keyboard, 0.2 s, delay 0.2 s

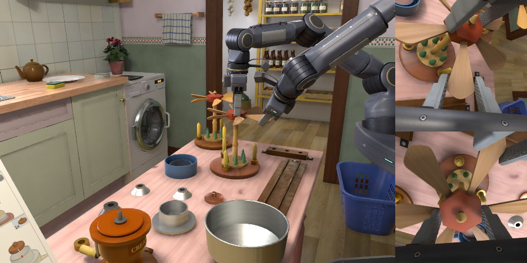R 125 267 1059, -2 100 2, -3 2 -100, 59. L 209 279 1004, -26 71 65, 46 -50 73, 40. Base. Camera 482, 0 31 95, 100 1 0

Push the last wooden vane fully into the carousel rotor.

R> x10 L> a3 f1 w2 x10
